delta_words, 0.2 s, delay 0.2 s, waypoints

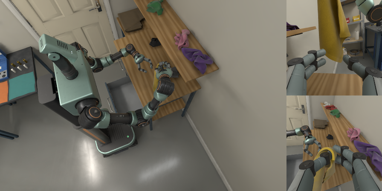R 67 819 602, 1 44 90, 96 -26 11, 0, tips 0 -7 146, 12 5 147, -12 5 147. L -29 1059 750, 60 8 -80, -79 26 -56, 37, tips 0 28 145, 12 -27 147, -12 -26 146. Base. Camera 2148, -6 90 44, 100 6 0

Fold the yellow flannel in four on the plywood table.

R left 6 away 16t500524486i500481490m500482491 L right 10 up 10 near 35 tipnear 18 cw 12 tipleft 3 open 1t500500500i500500500m500500500 B500500500
